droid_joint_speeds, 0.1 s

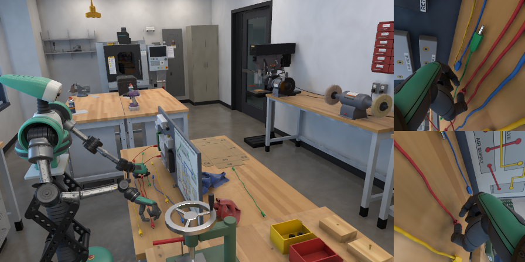R joints 0 42 -6 94 0 -55 11, 481 -494 14, 3 -57 -82, 100 -2 5, 7, tips 18 31 107, 18 63 108, 6 43 74, -10 40 66, -21 39 60. L joints 42 -2 -71 68 -15 -96 49, 492 7 14, 6 62 -78, -100 1 -6, 7, tips 17 -32 107, 18 -63 108, 7 -44 74, -10 -40 66, -21 -39 59. Torso joints 383. Base. Camera 374 -1691 854, 27 91 -31, 96 -29 -4

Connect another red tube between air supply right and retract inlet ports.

[0.01, -0.06, -0.04, -0.09, -0.09, 0.08, 0.04, 0.99, 0.000, 0.011, 0.000, 0.005, -0.010, 0.000, 0.000, 0.000, 0.000, 0.000, 0.000, 0.000, 0.000, 0.000, 0.000, 0.04, -0.02, -0.13, -0.14, 0.10, 0.09, 0.14, 1.00, 0.005, -0.015, 0.000, 0.005, 0.012, 0.000, 0.000, 0.000, 0.000, 0.000, 0.000, 0.000, 0.000, 0.000, 0.000, 0.000, 0.000, 0.000, 0.00]
